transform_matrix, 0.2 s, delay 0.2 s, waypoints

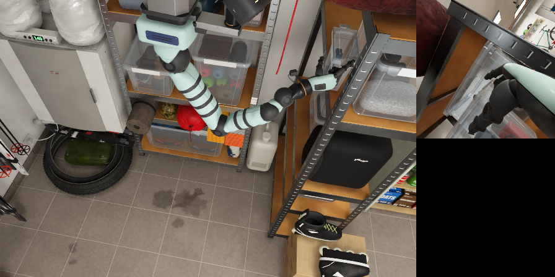R 577 188 1543, 28 93 23, 89 -34 29, 71, tips 15 -12 123, 26 105 125, 5 43 74, -11 40 66, -27 38 59. Base. Camera 368 -860 2341, -15 56 -81, 96 29 3
matrix: -0.348 0.894 0.282 0.577 -0.123 -0.341 0.932 0.188 0.930 0.289 0.229 1.543; gripper: 0.071; thumb: 0.015 -0.012 0.123; index: 0.026 0.105 0.125; middle: 0.005 0.043 0.074; ring: -0.011 0.040 0.066; little: -0.027 0.038 0.059
base: 0.000 0.000 0.000

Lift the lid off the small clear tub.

matrix: -0.349 0.897 0.270 0.609 -0.139 -0.335 0.932 0.197 0.927 0.287 0.242 1.534; index: 0.026 0.105 0.124; middle: 0.005 0.043 0.073
